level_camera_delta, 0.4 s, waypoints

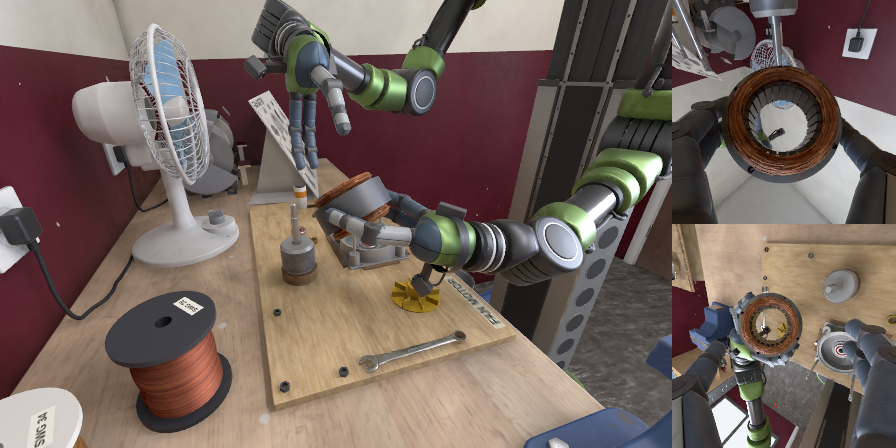R -23 93 448, 17 85 -49, -43 51 74, 118, tips 0 -68 145, 12 67 147, -12 67 147. L 19 165 386, -86 -18 47, -45 -15 -88, 91, tips 0 53 145, 12 -55 146, -12 -55 146. Base. Camera 322, -2 44 90, 100 3 0

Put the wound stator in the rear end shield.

R512517466496494496499t500500500i500500500m500500500 L499496500502499502485t500447487i500546492m500546493 B500500500
